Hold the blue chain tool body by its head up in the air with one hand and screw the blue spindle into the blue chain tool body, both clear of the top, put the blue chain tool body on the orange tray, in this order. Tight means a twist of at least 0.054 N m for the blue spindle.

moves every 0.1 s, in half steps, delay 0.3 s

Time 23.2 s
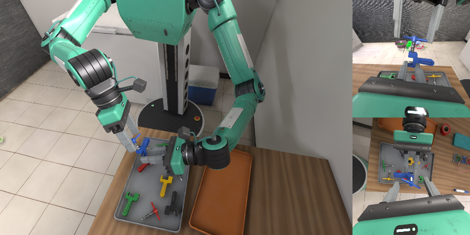C550 R467608321531591473518467407068e393580406 L470624319404527512518523596020e571625391

R499498504482448515460
R498498502495482505472
hold
R498496502502508498500
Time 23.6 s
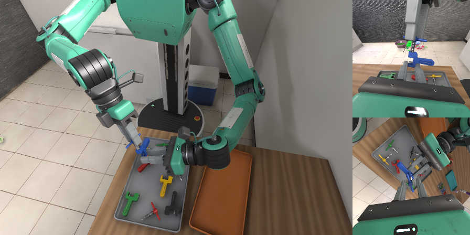C550 R467608321530592474575460447017e391577406 L470624319404527511518522596020e571625391

R499498504514546486500e506514501
R498498502528588475500
R500498502534604470500
R500498502534606470500e514522502
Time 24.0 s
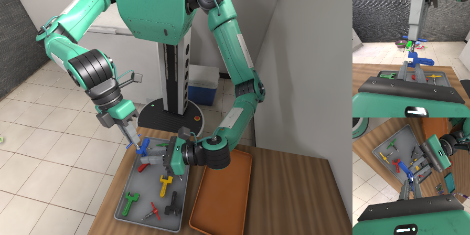C550 R467608321530592474572460444011e391576406 L470624319404527511518522596020e571625391

R501498504536606470500
R501498504535606468500
R499498504535604468500
R499498504536606470500e519522503
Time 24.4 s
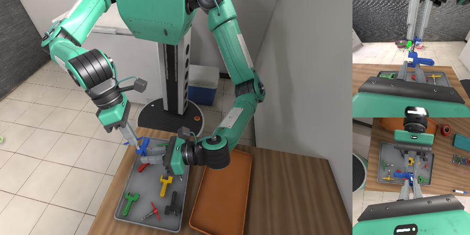C550 R467608321530592474500472404011e393580406 L470624319405527512518522596020e571625391

R501498504536606470500
R501498504536606470500
R501498506537606468500
R501498506535604468500e525524502
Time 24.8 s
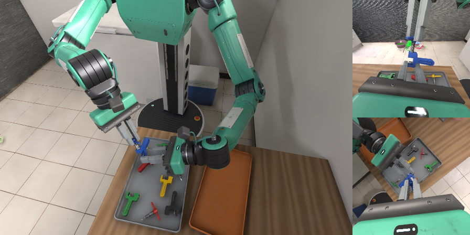C550 R467608321530591473425505434010e395585407 L470624319405528512518522596020e571625391

R503498506535604468500
R503498506534598470500
R503498506521560480500
R503498506505512493540
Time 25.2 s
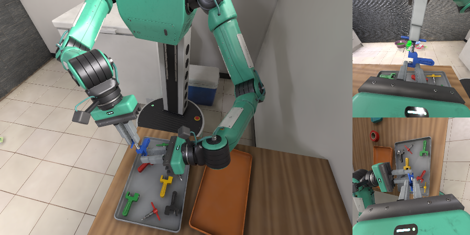C550 R467608321530591473407535513010e399590408 L470624319405528512518523596020e571625391

R503498506487456510540
R501496504471412523540
R496496503464396528526e485480494
R498498502464394530500
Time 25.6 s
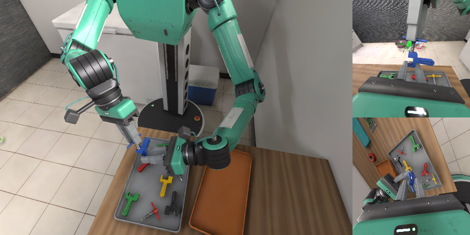C550 R468608321531591473419540544031e401592408 L470624319405527512518523596020e571625391

R498496502464394530500
R498496502464394530500
R499498504464394530500e493482495
R499498504466394530500
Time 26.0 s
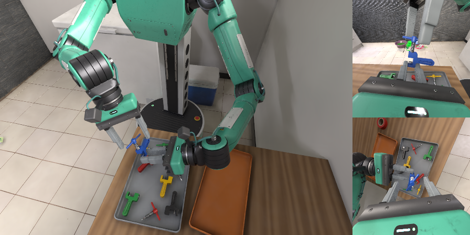C550 R468608321531591473409520463068e398588407 L469624319404527511518522596020e571625391

R498496502464394530500
R498496502464394528500
R497498505466394530500
R499498504464392530500e499486496
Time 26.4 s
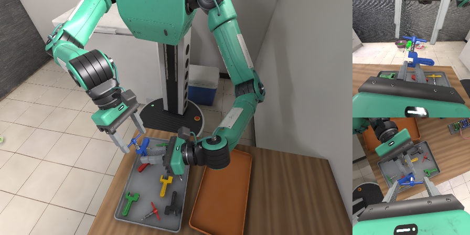C550 R467608321530592474465485407068e395583407 L470624319404527512518522596020e571625391

R500498502464392530500
R498496502468402528500
R498496502480440515500
R499498504493480505500
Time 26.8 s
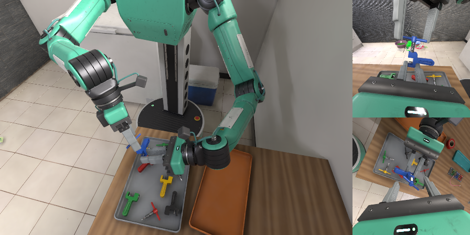C550 R467608321531591474548461421068e392579406 L470624319404527511518523596020e571625391

hold
R499498504500500500500
hold
R498496502500500500462
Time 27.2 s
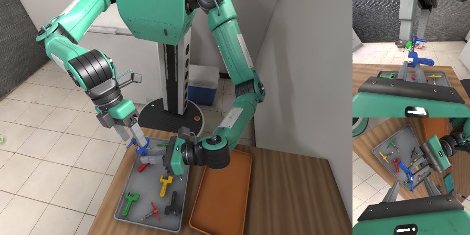C550 R467608321531591474577460450068e391577406 L470624319404527511518522596020e571625391

R498496502499492504500
R499496504495484507460
R499496504497488505461
hold
R499496504
